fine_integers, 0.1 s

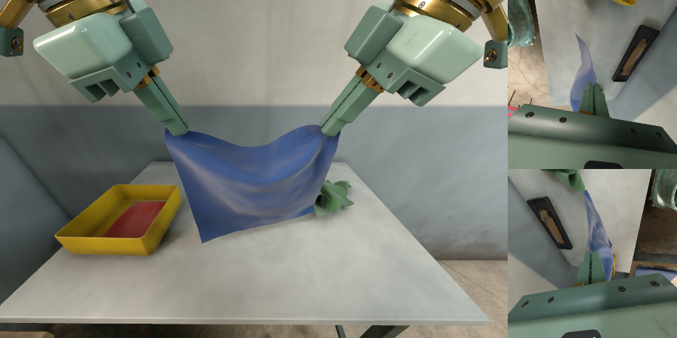R 464 -110 1170, 33 34 -88, -94 0 -35, 2. L 465 108 1170, 33 -26 -91, 94 1 34, 2. Base. Head 0 32. Camera 227 0 1242, 85 0 -52, 0 -100 0
46416,-11038,117020,-19316,18149,-71,197,46488,10828,117008,19553,18793,893,162,0,0,0,-2,5513

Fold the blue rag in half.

45281,-10527,116664,-19269,18210,-257,224,45456,11616,116853,19578,18768,1055,0,18,2,0,-23,5509
